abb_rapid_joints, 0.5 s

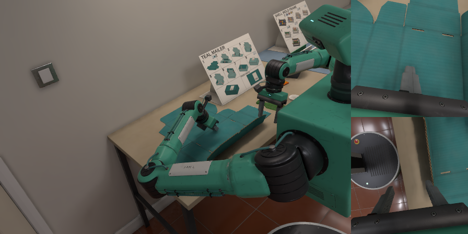R joints 81 52 -74 139 93 -87 -4, 377 -146 879, 2 22 -97, 100 1 2, 68. L joints 68 28 -74 97 87 -66 -28, 583 -25 798, 0 -58 -81, -100 1 -1, 0. Torso joints 492. Base. Camera -179 680 1543, 71 -46 -53, -62 -77 -17
T_ROB_R: MoveAbsJ [80.8,52.2,-73.6,139.1,92.7,-87.3,-4.1], vmax, fine, tool0;
T_ROB_R: g_MoveTo 67.6;
T_ROB_L: MoveAbsJ [68.4,28.0,-73.5,97.2,87.1,-65.8,-27.7], vmax, fine, tool0;
T_ROB_L: g_MoveTo 0.0;
Set_torso [492.5];
Set_base [0.0,0.0,0.0];

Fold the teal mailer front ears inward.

T_ROB_R: MoveAbsJ [74.2,63.8,-75.5,142.0,88.3,-83.8,-13.3], vmax, fine, tool0;
T_ROB_R: g_MoveTo 74.5;
T_ROB_L: MoveAbsJ [68.0,27.7,-74.0,96.8,87.0,-66.0,-27.7], vmax, fine, tool0;
